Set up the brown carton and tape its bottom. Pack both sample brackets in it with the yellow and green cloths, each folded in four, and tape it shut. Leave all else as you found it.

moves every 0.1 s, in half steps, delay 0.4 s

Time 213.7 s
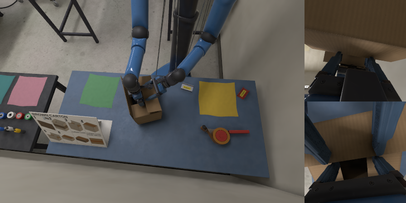C569 R467720337508600502528500404094e472666415 L475709339414546475528500404081e574681417

R534504496502498499500 L532504497501498497500 B506488497
R536502495 L534504496 B506487496
R538502495500498500500 L536504495500498500500 B506486496
R540502495 L538504495 B506486496
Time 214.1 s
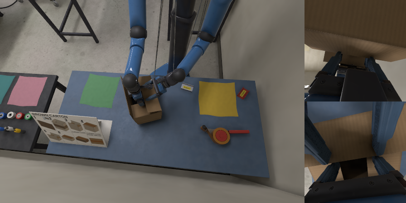C569 R467720337508600502527500404094e469666415 L475709339414545475528500404081e571681419

R540502495499498498500 L538504496500498500500 B507486496
R540502495 L538504496 B507485496
R542502495500498500500 L539504494 B506485496
R539502494500496500500 L538504495501498497500 B506486496
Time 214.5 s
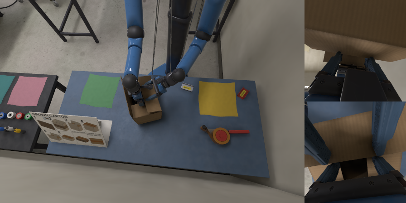C569 R467721337508600503527500404093e465666415 L475708339414546475528500404081e566681422

R540502495 L538504495 B506486496
R540502495 L538504496500498500500 B506486496
R538502495501498497500 L536504495 B506487496
R534502496 L532504497500498500500 B506488497
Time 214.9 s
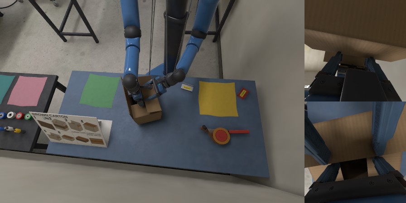C569 R467720337507600502527500404093e461665415 L475709339414545476527500404081e559681425

R534502496499498498500 L531504496 B505488497
R531502496 L530504496 B505489497
R530502496500498500500 L527504496500498500500 B505490497
R525502496 L523504497 B504491497
